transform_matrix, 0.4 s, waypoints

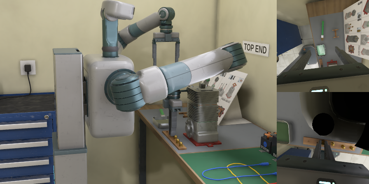R 360 134 886, 0 1 -100, -2 -100 -1, 13. L 421 434 1165, 0 0 -100, 100 -2 0, 108. Base. Camera -190 -1444 1428, 23 95 -21, 97 -24 0
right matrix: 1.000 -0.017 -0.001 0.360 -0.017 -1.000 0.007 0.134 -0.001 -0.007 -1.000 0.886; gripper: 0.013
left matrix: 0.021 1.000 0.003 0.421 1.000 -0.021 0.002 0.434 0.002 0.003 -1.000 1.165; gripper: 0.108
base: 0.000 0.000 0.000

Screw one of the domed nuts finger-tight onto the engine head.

right matrix: 0.958 0.288 0.002 0.366 0.288 -0.958 -0.002 0.130 0.001 0.002 -1.000 1.018; gripper: 0.000
left matrix: 0.021 1.000 0.003 0.421 1.000 -0.021 0.003 0.434 0.003 0.003 -1.000 1.165
